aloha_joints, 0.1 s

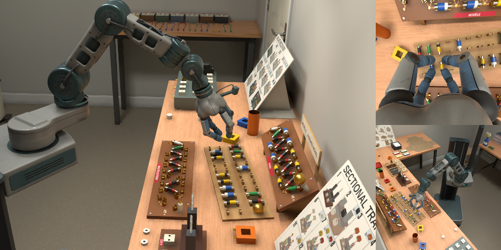R joints -2 59 30 99 -5 26 136, 531 -409 114, 29 -31 -91, -93 12 -34, 29, tips 0 -24 158, 24 0 157, 0 24 158, -24 0 158. Torso joints 581. Base. Camera -587 -1161 794, 70 57 -44, 64 -77 1
[-0.039, 1.027, 0.519, 1.730, -0.085, 0.461, 2.378, 0.18, 0.000, -0.024, 0.158, 0.024, 0.000, 0.157, 0.000, 0.024, 0.158, -0.024, 0.000, 0.158, 0.581, 0.000, 0.000, 0.000]

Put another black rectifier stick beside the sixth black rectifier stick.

[-0.027, 0.884, 0.667, 1.572, -0.030, 0.440, 2.371, 0.18, 0.000, -0.024, 0.158, 0.024, 0.000, 0.157, 0.000, 0.024, 0.158, -0.023, 0.000, 0.158, 0.581, 0.000, 0.000, 0.000]
